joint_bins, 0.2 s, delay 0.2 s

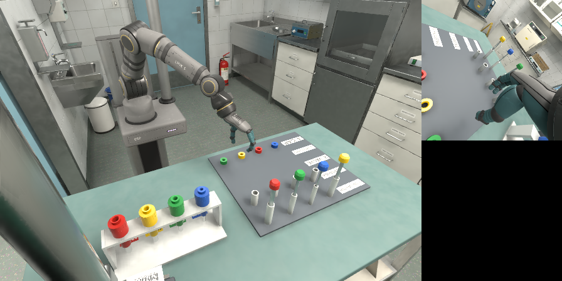R joints -8 30 26 92 -28 26 21, 534 270 140, 0 1 -100, 89 46 0, 52, tips 13 7 104, 18 72 106, 3 72 105. Torso joints 572. Base. Camera 1063 -58 595, -76 31 -58, 40 92 -3

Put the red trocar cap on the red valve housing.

108 140 123 125 119 120 133 165 128 128 128 128 128 128 128 128 128 128 128 128 128
